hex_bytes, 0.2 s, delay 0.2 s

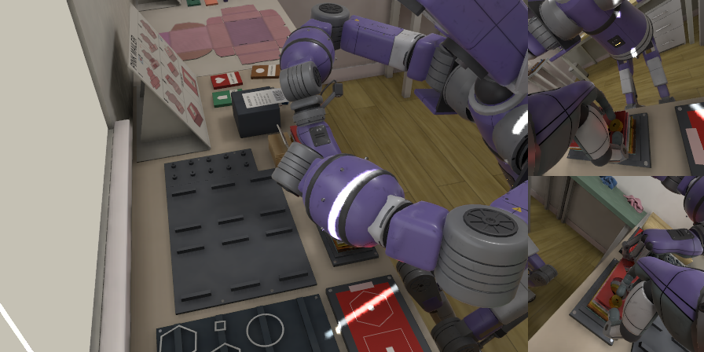R 90 665 772, 1 100 -1, 31 -1 -95, 14, tips 18 27 106, 18 66 108, 7 45 64, -10 42 57. L 118 666 644, 1 100 1, -78 2 -62, 13, tips 18 -28 107, 18 -66 108, 6 -44 65, -10 -42 57. Base. Camera 717, -4 63 77, 100 7 0

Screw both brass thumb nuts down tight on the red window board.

7FC8137F57F58132A7DE57F47FE80180080080080080D8198008018157F780B7FA7FF7EC2ABDF280080080080080080080080482180180481F800800800
